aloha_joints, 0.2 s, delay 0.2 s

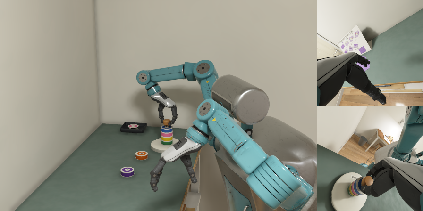R joints 33 132 -42 82 144 -114 -165, 244 -581 125, 0 -1 -100, -67 74 0, 27, tips 16 23 124, 21 65 125, 4 65 126. L joints 147 44 -81 124 97 -98 80, 453 150 205, 0 0 -100, -100 0 0, 96, tips 15 12 123, 21 -106 124, 4 -106 125. Torso joints 123. Base. Camera 808 1217 773, -27 -92 -29, -96 28 -1
[2.570, 0.772, -1.406, 2.156, 1.693, -1.713, 1.395, 1.00, 0.015, 0.012, 0.123, 0.021, -0.106, 0.124, 0.004, -0.106, 0.125, 0.572, 2.311, -0.729, 1.435, 2.505, -1.991, -2.871, 0.28, 0.016, 0.023, 0.124, 0.021, 0.065, 0.125, 0.004, 0.065, 0.126, 0.123, 0.000, 0.000, 0.000]

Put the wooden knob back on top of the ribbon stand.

[2.570, 0.772, -1.406, 2.156, 1.693, -1.713, 1.395, 1.00, 0.015, 0.012, 0.123, 0.021, -0.106, 0.124, 0.004, -0.106, 0.125, 0.579, 2.302, -0.737, 1.448, 2.499, -1.975, -2.865, 0.12, 0.016, 0.044, 0.119, 0.020, 0.053, 0.122, 0.005, 0.056, 0.122, 0.123, 0.000, 0.000, 0.000]
